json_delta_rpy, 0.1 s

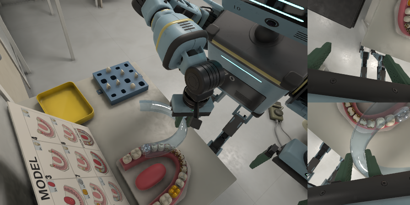R 461 0 137, 1 1 -100, 80 -60 0, 27. L 462 273 224, 0 0 -100, 0 -100 0, 110. Base. Camera 788 126 644, -48 -38 -79, -73 67 12

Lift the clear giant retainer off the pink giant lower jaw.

{"right": {"position": {"x": -11.3, "y": -11.6, "z": -13.3}, "rotation": {"roll": -0.4, "pitch": 0.2, "yaw": -5.9}, "grip": 0.00}}
